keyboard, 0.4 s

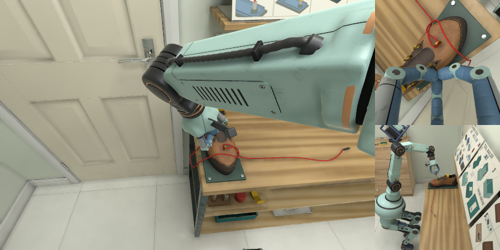R 68 367 316, 38 89 24, -87 43 -23, 2, tips 0 -7 131, 8 4 133, -9 4 133. Base. Head -5 46. Camera 1305, 0 72 70, 100 0 0

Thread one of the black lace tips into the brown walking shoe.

> d27 f6 w5 i1 q2 l3 x2
